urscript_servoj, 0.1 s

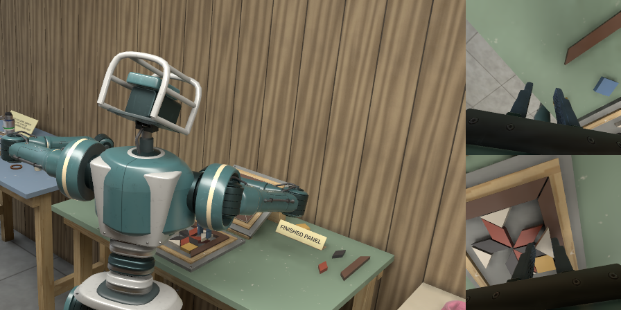R joints 72 30 -85 118 -105 94 -70, 350 -71 61, 0 0 -100, -39 -92 0, 28. L joints 80 76 -85 118 -94 87 -118, 378 341 97, 0 0 -100, 35 -94 0, 36. Torso joints 423. Base. Camera -1246 -629 923, 91 27 -32, 31 -95 8
servoj([1.2551, 0.5310, -1.4764, 2.0674, -1.8391, 1.6434, -1.2281]) # right
rq_move(189) # right
servoj([1.3963, 1.3316, -1.4891, 2.0614, -1.6481, 1.5123, -2.0570]) # left
rq_move(171) # left
set_torso([0.423])
set_base([0.000, 0.000, 0.0000])

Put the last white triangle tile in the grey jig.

servoj([1.2411, 0.5087, -1.4963, 2.0516, -1.8640, 1.6272, -1.2539]) # right
rq_move(194) # right
set_base([0.000, 0.000, -0.0001])
